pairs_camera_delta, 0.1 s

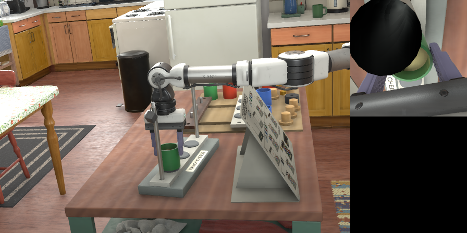R -19 99 1430, 9 95 31, -98 3 20, 61. Base. Camera 1501, -10 -94 -31

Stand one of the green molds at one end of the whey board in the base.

position x=+0 y=+5 z=+2 grip=-4 | base forward=+0 left=+0 turn_left=+0.0
